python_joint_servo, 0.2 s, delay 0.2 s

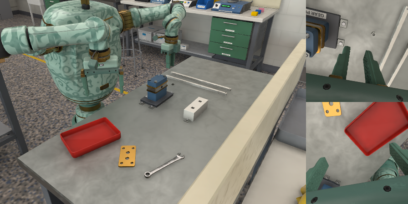R joints 125 52 -103 111 -109 111 -117, 454 -241 214, 1 0 -100, -67 -75 0, 110. L joints 115 61 -102 128 130 -105 -79, 393 252 138, 0 0 -100, -4 100 0, 25. Torso joints 290. Base. Camera 1075 -732 629, -54 67 -51, 78 63 0
right.servo_j([2.182, 0.902, -1.798, 1.938, -1.908, 1.943, -2.037])
right.gripper.move(0.110)
left.servo_j([1.999, 1.070, -1.778, 2.233, 2.270, -1.836, -1.378])
left.gripper.move(0.025)
torso.move(0.290)
base.move(0.000, 0.000, 0.000)

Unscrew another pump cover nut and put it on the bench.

right.servo_j([2.181, 0.903, -1.798, 1.938, -1.908, 1.941, -2.036])
left.servo_j([1.902, 0.830, -1.639, 2.151, 2.308, -1.902, -2.013])
